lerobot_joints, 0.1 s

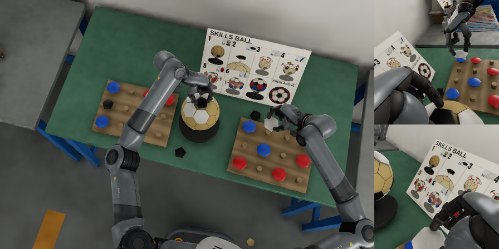R joints 41 67 -32 105 89 -59 23, 615 -200 990, -15 39 -91, 93 37 0, 20, tips 16 22 123, 26 72 125, 6 45 64, -14 43 57. L joints 70 36 -33 64 99 -91 -15, 644 84 1050, -40 -16 -90, -46 89 5, 16, tips 17 -23 123, 26 -69 125, 6 -44 75, -13 -40 67. Torso joints 628. Base. Camera 103 66 2334, 32 4 -95, 13 -99 0
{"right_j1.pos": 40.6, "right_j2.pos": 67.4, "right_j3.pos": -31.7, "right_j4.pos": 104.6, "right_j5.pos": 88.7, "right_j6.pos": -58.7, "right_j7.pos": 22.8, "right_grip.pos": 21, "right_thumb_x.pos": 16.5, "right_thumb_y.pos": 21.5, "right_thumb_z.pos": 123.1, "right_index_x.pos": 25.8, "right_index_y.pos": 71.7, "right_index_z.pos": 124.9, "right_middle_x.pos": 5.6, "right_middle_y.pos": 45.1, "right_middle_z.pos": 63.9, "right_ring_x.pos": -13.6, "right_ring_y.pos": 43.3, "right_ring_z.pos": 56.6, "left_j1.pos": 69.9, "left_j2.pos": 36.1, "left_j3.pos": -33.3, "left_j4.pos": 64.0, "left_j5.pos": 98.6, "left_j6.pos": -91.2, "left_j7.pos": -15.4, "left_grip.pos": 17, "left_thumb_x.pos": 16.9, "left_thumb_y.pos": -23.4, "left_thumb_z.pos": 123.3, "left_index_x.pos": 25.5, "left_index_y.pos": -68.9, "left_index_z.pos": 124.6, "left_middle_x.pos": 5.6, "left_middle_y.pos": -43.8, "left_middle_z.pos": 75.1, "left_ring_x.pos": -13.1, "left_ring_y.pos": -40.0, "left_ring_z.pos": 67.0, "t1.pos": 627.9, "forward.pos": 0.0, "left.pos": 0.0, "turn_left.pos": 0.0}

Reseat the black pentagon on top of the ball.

{"right_j1.pos": 40.5, "right_j2.pos": 67.3, "right_j3.pos": -31.8, "right_j4.pos": 104.6, "right_j5.pos": 88.5, "right_j6.pos": -58.6, "right_j7.pos": 22.8, "right_grip.pos": 5, "right_thumb_x.pos": 17.6, "right_thumb_y.pos": 28.3, "right_thumb_z.pos": 122.1, "right_index_x.pos": 25.7, "right_index_y.pos": 65.3, "right_index_z.pos": 123.8, "right_middle_x.pos": 5.6, "right_middle_y.pos": 45.1, "right_middle_z.pos": 63.7, "right_ring_x.pos": -13.5, "right_ring_y.pos": 43.3, "right_ring_z.pos": 56.5, "left_j1.pos": 69.9, "left_j2.pos": 36.4, "left_j3.pos": -34.4, "left_j4.pos": 63.8, "left_j5.pos": 99.4, "left_j6.pos": -90.5, "left_j7.pos": -15.9, "left_grip.pos": 17, "left_thumb_x.pos": 17.0, "left_thumb_y.pos": -23.1, "left_thumb_z.pos": 123.3, "left_index_x.pos": 26.1, "left_index_y.pos": -69.0, "left_index_z.pos": 124.6, "left_middle_x.pos": 5.6, "left_middle_y.pos": -43.4, "left_middle_z.pos": 75.2, "left_ring_x.pos": -13.2, "left_ring_y.pos": -40.7, "left_ring_z.pos": 67.1, "t1.pos": 629.1, "forward.pos": 0.0, "left.pos": 0.0, "turn_left.pos": 0.0}
